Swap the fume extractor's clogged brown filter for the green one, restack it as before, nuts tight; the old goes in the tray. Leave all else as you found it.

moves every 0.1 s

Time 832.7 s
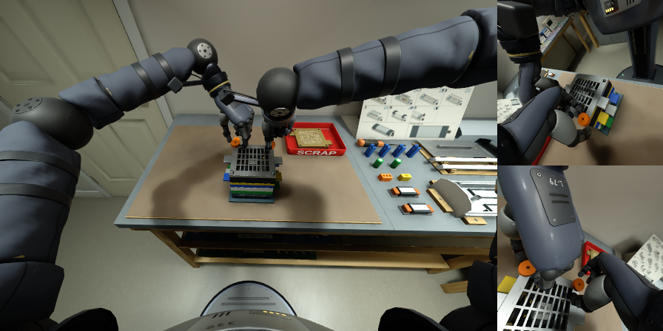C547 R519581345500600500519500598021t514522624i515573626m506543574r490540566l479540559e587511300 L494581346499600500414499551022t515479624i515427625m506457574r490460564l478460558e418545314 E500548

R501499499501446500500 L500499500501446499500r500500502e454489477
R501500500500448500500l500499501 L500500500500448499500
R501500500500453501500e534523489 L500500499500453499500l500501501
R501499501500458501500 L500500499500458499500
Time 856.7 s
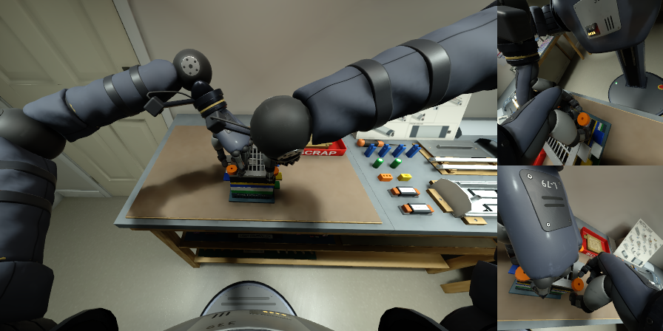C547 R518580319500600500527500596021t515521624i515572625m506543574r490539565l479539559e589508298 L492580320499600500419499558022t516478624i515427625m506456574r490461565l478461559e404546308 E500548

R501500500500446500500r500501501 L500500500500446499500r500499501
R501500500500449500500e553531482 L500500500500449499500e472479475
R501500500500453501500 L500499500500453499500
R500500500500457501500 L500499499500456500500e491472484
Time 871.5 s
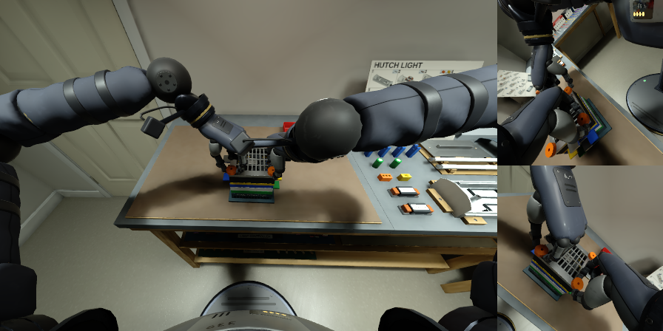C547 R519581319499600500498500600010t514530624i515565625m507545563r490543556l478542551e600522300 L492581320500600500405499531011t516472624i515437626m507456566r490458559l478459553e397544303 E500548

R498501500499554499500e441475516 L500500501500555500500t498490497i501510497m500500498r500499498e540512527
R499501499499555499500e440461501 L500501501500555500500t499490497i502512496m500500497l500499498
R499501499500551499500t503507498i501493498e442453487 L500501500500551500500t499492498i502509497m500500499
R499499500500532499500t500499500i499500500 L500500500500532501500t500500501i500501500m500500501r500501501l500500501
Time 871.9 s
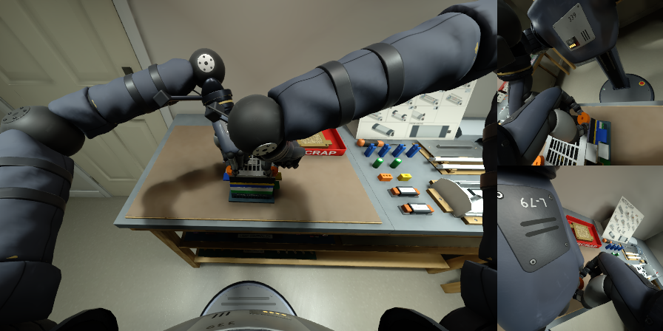C547 R518581319499600501570500571006t516533623i516562624m507545563r490543556l478542551e576506301 L492581320501600499457501590006t515468623i516440625m507456564r490457557l478458551e415548313 E500548

R499499500500512499500t498495501i499504501m500500501r500500501e487490495 L500500500501512501500t501505501i499495501m500500502
Rt499494501i500505501 Lt501505501i499494501
Rt499494500i500505500 Lt500506500i499494500r500500501
Rt500494500i500506500m500500502r500499502l500499502 Lt500508500i500491500m500500502r500500502l500500501
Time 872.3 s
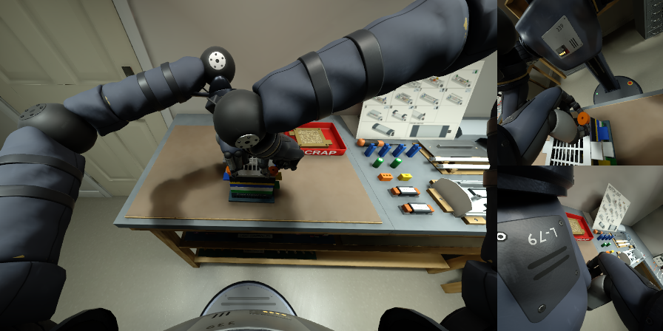C547 R518581319500600501577500563014t514527624i515567625m507545563r490543556l478542551e572503300 L492581320500600500467500594014t516474625i515434626m507456566r490458558l478459553e417548314 E500548

Rt500495500m500499505r500499503l500498503 Lt499505500i500493500m500502504r500501505l501501503
Ri500503500m500500506r500498506l500498505 Li500496500m500501504l500500503
Rt501498501m499500506r500499504 Lm500500506r500501505l501502505
Rm499499505r500501503 Ll501502503
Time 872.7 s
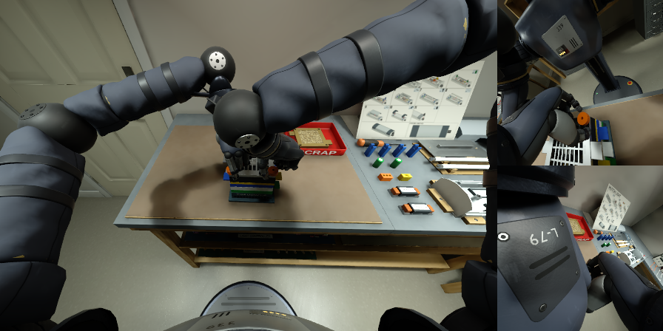C547 R518581319500600501577500564021t514522624i515572625m507545570r490541562l478540556e572504300 L492581320500600500466500594022t515479625i515427626m507457571r490459563l478460557e417548314 E500548

R500500499500496500500m500499504r500500502l501500502 L500500500500496500500l501501503
R500500500500477500500m500500502r500500502 L500500500500477500500r500500501
R501499500500457500500m500500502l500500502 L500500500500456500500e463496483
R501499499500447500500m500500501r500499501l500500502 L499499499500447500500m499500501
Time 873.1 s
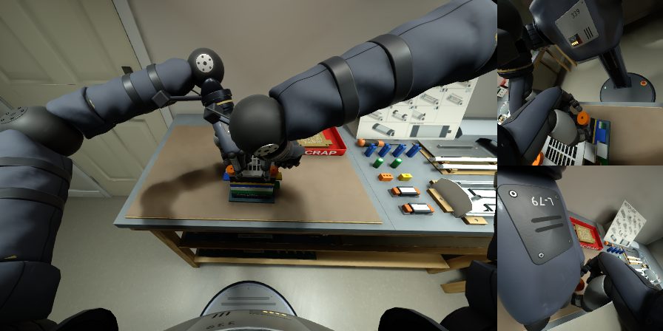C547 R518581319500600500552500586022t515521625i515572625m506544574r490542564l479539558e580505298 L492581320500600500437500578022t515479625i515427626m507456573r490460566l479461560e410547311 E500548

R500499499500445500500r500499501e556518488 L500499499500446500500i500501500e458489474
R500499500500447500500r500499501 L500500500500446500500m500500501
R501500500500448500500r500499501 L500500500500448499500e471479474
R501500500500452501500 L500500500500452499500e481472477
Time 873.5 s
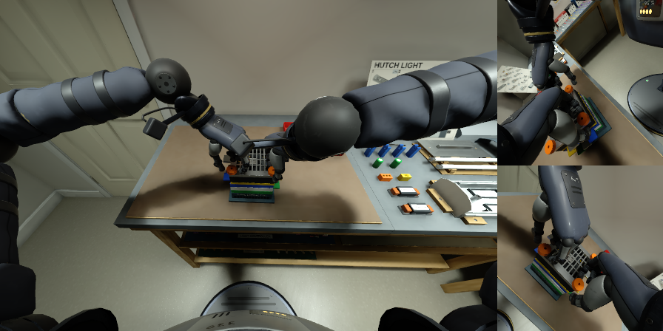C547 R518581319501600500473501596021t515521625i515572625m506543574r490540565l479539560e604516293 L492581320499600500400499508022t515479625i515428626m506456574r490460566l479461560e394541300 E500548

R501499500500456501500 L500499499500455499500
R501499500500458501500e527524487 L500499499500457500500
R500500501500459501500 L500500500500459500500
R500500502500460500500e512528502 L500500500500459500500
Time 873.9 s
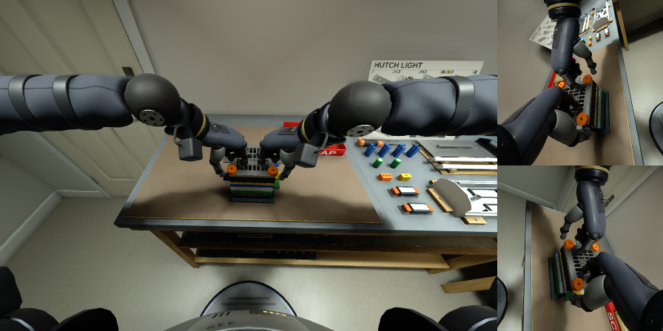C547 R518581319500600500420500560021t515521625i515572625m506544574r490540566l479539560e616526288 L492581320499600500416499446022t515479625i515428626m506456574r490460566l479461560e392529295 E500548

R500500502500458500500e506540511 L500500501500458500500e520470503
R501500501500456500500e498549519 L501500501500456500500
R501501500500454500500e488547523 L501500500500453500500e538469511
R501501500500450500500 L501500500500449500500
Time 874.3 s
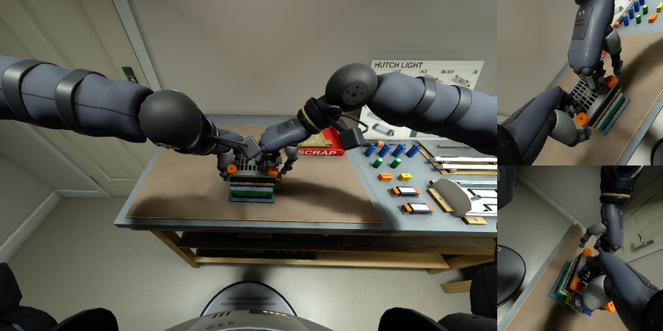C547 R518581319500600499400500499021t515521625i515572625m506544574r490540566l479539560e615545295 L492581320500600500467500406022t515479625i515428626m506456574r490460566l479461560e404516297 E500548

R500500500500446500500 L500500500500446500500e556471512
R499500500501445501500 L500499500500445500500
R499500500501445501500t500507500i500495500 L500499500500445500500t500493500i500507500
R499500500500445500500t500509499i500491500e455503526 L500500499499445500500t500496500i500505500e550490507
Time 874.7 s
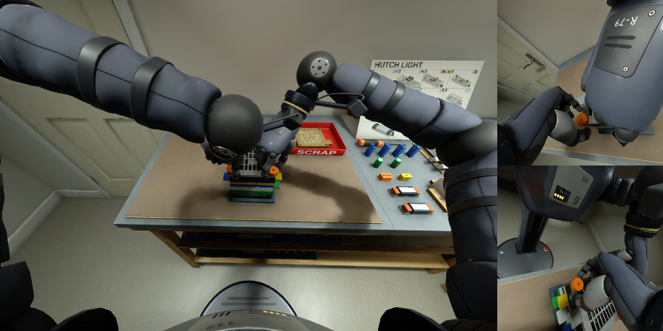C547 R518581319499600500433499426019t515523625i515571625m506543574r490540566l479539560e600552307 L492580320501600501546500411020t515478625i515429626m506456574r490460566l479461560e427506302 E500548

R499500500500452499500t500506499i500496500m500500499l500500499 L500501499499452501500t500493499i501507499m500500499r500500499l500500499
R499500500501473499500t500504500i500497500m500500501l500499500 L500500499500473501500t500496500i500505500m499500500r500500501l500501500
R499500500501492499500t499501500m500500501 L500500499500491500500t500496500i500505500r500500501l500501500
R500500499501499499500t500505499i501493499m500500499r500500499l501500499 Lt500501500i500501500
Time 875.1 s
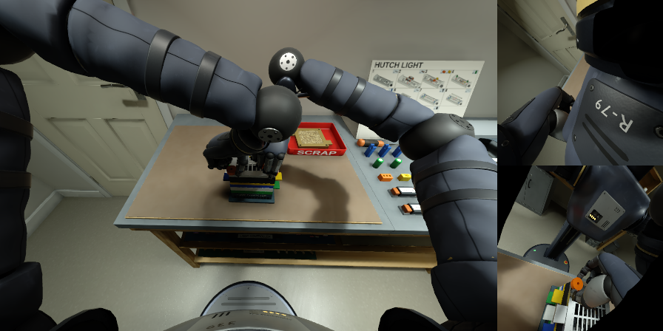C547 R518581319500600499472499404012t516528625i515567626m506543575r490540566l478539560e590552313 L492581320500600501581500441012t515472625i515435626m506457574r490460566l479462560e438505302 E500548

Rt500508498i501490498m500500497r500500497l501500497 Lt500496499i500505498m500500499r500500499l500499499
R500501500500507500500t500505499i500495499m500500497 L500500499499508500500t500492498i501510497m501500497r500500497l501499498
R500500500500528500500m500500497r500500497l500500497e524497489 L500500499499528500500t500491498i501510497l501499497
R501500500501546499500m500500497r500500497 L501500499500546500500t500490497i501510497m500500497r500500497
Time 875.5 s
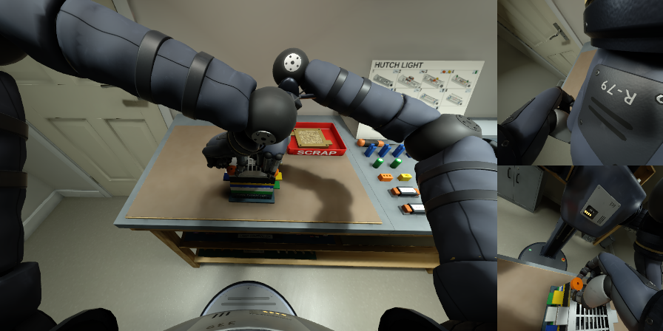C547 R518581319500600499455499411011t515528624i515565626m506544571r490540563l479539556e594551310 L492581320500600499569500427010t516471624i515436625m507456572r490460564l479461558e434505302 E500548

R501500499500554500500t501506498i501494498m500500497l500501498 L500500499500554500500i502510497m500500497r500500497l500500498e453508493
R500500500500555501500t502506498i501493498m500500497r500501498l500501498 L500500499500555500500m500500497r500500497l500500498
R500500500500555500500t502507498i501493498m500500497r500501498e538490471 L500500499500555499500m500500497r500500497l500500498
R500499500500554500500t502508498i501492498m500500497r500501497l500501498 L499500500500555499500m500500497r500500497l500499498
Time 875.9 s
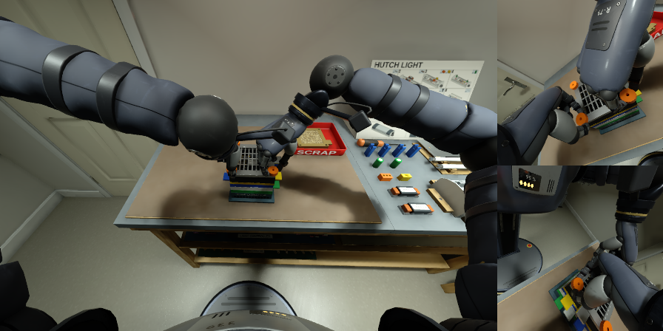C547 R518581319501600500404501472009t515529624i515564625m507544567r490541560l479540554e611549299 L492581320500600499494499400009t516471624i516436625m507456568r490460561l479460555e412512299 E500548

R500499500500550501500t502509498i501490497m500500497e524478475 L499499500501551499500e450528485
R500499500500546501500m500500497l500501498 L499500500501546499500m500500497r500499497l500499498
R500499500501543501500t502511497i501490497m500501498r499501498 L499500500500543500500
R500499500500541500500l500501499 L499500501500542500500
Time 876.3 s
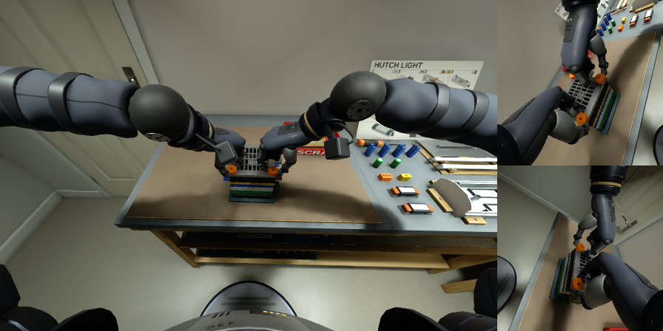C547 R518581319500600500409500541009t515529624i515564625m507544564r490541557l478541552e618540292 L492581320499600500430499428010t516471624i516436625m507456565r490459557l478459552e395524295 E500548

R500499500500541500500e493477501 L500500501500541499500m500499498r500499499l500499499
R499500500500542500500m500501499r500502499 L500499501500541499500e491535507
R499499500500542501500e477472511 L500499502500542499500
R499500500500544501500 L499500502500545499500r500499499l500500499
